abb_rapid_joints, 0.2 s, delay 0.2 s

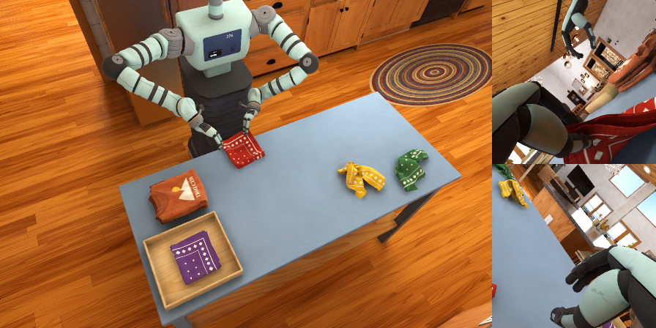R joints 95 83 -108 124 24 -31 98, 507 -215 1013, 31 15 -94, 85 41 34, 32, tips 12 18 104, 18 62 105, 4 62 106. L joints 78 35 -113 117 -12 -84 145, 422 -35 911, 55 -43 -72, -56 45 -70, 0, tips 13 -28 105, 17 -41 105, 4 -42 106. Torso joints 281. Base. Camera 1304 -494 2098, -50 27 -82, 43 90 3
T_ROB_R: MoveAbsJ [95.4,83.0,-107.9,123.5,23.8,-30.9,98.2], vmax, fine, tool0;
T_ROB_R: g_MoveTo 31.6;
T_ROB_R: Set_thumb [12.5,17.5,104.4];
T_ROB_R: Set_index [17.9,61.8,105.3];
T_ROB_R: Set_middle [3.5,61.6,105.5];
T_ROB_L: MoveAbsJ [78.2,34.8,-113.1,117.3,-11.9,-84.1,145.2], vmax, fine, tool0;
T_ROB_L: g_MoveTo 0.3;
T_ROB_L: Set_thumb [12.8,-28.2,105.2];
T_ROB_L: Set_index [17.4,-40.7,105.0];
T_ROB_L: Set_middle [4.2,-41.6,106.1];
Set_torso [280.8];
Set_base [0.0,0.0,0.0];

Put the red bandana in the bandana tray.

T_ROB_R: MoveAbsJ [95.5,83.1,-108.0,123.6,23.9,-30.9,98.2], vmax, fine, tool0;
T_ROB_R: g_MoveTo 31.9;
T_ROB_R: Set_thumb [12.6,17.6,104.4];
T_ROB_R: Set_middle [3.5,61.7,105.5];
T_ROB_L: MoveAbsJ [84.4,37.2,-111.3,118.9,-7.7,-78.6,143.5], vmax, fine, tool0;
T_ROB_L: g_MoveTo 0.0;
T_ROB_L: Set_thumb [15.0,-49.3,97.5];
T_ROB_L: Set_index [16.2,-27.6,99.1];
T_ROB_L: Set_middle [4.2,-33.9,102.1];
Set_base [-0.2,0.0,0.0];
